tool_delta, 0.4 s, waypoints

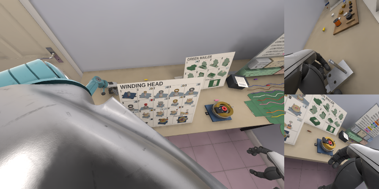R 457 477 -31, 0 100 0, 48 0 88, 57, tips 15 10 124, 24 82 125, 7 83 125. L -241 726 485, 0 100 0, -78 0 -62, 35, tips 16 -13 110, 15 -81 112, 6 -44 74. Base. Head 39 58. Camera 729, 0 85 53, 100 0 0

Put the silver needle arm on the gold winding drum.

R500500500500500500499t500499500i500500500m500500500 L509499500500500499499t500500499i500500500m500500500 B500500500
